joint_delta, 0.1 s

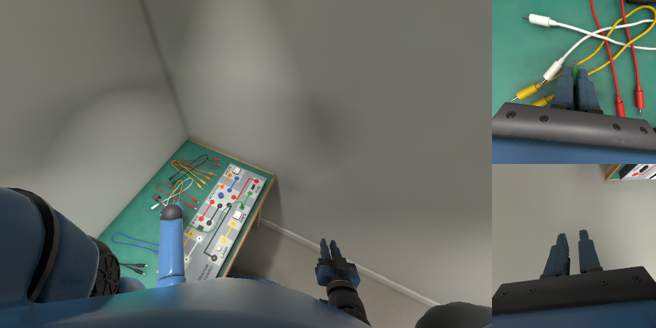R joints 0 -61 144 1 -21 -1, 284 -216 255, 87 0 -49, 0 100 0, 18. L joints 23 -14 97 -16 -54 -149, 394 406 20, 36 40 -85, 75 -66 0, 10. Torso joints 805. Base. Camera 101 11 900, 57 9 -82, 16 -99 0

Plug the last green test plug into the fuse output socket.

R501500500503500496500 L499500500499500501490 B500500500
